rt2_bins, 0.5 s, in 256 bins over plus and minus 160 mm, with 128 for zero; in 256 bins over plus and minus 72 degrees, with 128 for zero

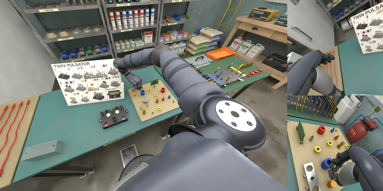R 539 -336 70, -6 -4 -100, -90 -44 7, 5, tips 15 36 124, 24 57 125, 7 55 125, -10 41 60, -22 40 54. L 574 265 348, 0 0 -100, -100 0 0, 96, tips 15 12 123, 21 -106 124, 4 -106 125, -13 -107 122, -28 -104 102. Base. Head -39 51. Camera 110 -48 607, 49 -40 -78, -63 -78 0

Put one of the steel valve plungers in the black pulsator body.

0 113 218 154 128 128 128 254 127 130 128 128 128 128 128 128 128 128 129 127 128 129 126 128 128 128 128 128 128 0 128 128 128 128 128 128 128 128 128 128 128 128 128 128 128 128 128 128 128 128
